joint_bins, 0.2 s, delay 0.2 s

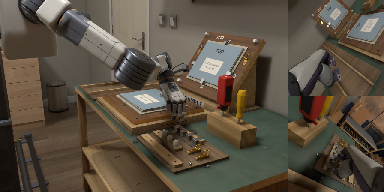R joints 47 42 -68 95 34 -112 137, 500 -316 66, -1 0 -100, -4 -100 0, 13, tips 15 27 124, 15 67 125, 7 43 75, -10 40 66, -21 39 59. L joints 9 80 -20 125 67 -51 15, 451 321 203, 0 0 -100, -90 43 0, 4, tips 18 -33 106, 18 -61 107, 6 -44 74, -10 -40 66, -22 -39 59. Torso joints 821. Base. Camera -100 -1201 493, 44 85 -30, 89 -46 0

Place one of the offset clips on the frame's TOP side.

125 126 127 124 125 132 129 36 128 128 128 128 128 128 128 128 128 128 128 128 128 128 128 128 128 128 128 128 128 128 14 128 128 128 128 128 128 128 128 128 128 128 128 128 128 128 128 128 128 128
